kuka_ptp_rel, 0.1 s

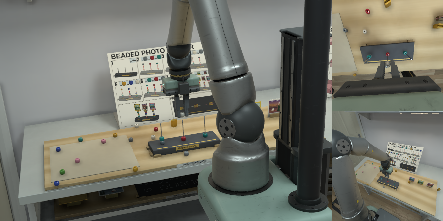R joints 55 14 -30 127 11 41 -4, 94 -380 133, 0 0 -100, -100 -3 0, 15. Torso joints 492. Base. Camera 416 990 682, -18 -92 -36, -97 22 -6

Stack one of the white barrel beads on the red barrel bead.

PTP_REL {A1 0.23, A2 0.41, A3 0.17, A4 0.28, A5 0.41, A6 -0.65, A7 -0.41}
GRIP(10.3)
